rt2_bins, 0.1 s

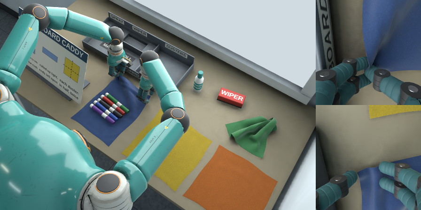R 561 18 26, -3 -1 -100, -100 -1 3, 28, tips 0 -23 145, 12 22 146, -12 22 146. L 565 196 30, -4 0 -100, -100 0 4, 0, tips 0 3 145, 12 -5 147, -12 -1 146. Base. Camera -84 -482 1264, 43 30 -85, 61 -79 3

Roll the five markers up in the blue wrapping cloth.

0 127 128 131 128 126 128 124 128 121 128 128 135 128 128 135 128 128 128 128 128 128 128 255 128 128 128 128 128 128 128 128 128 128 128 128
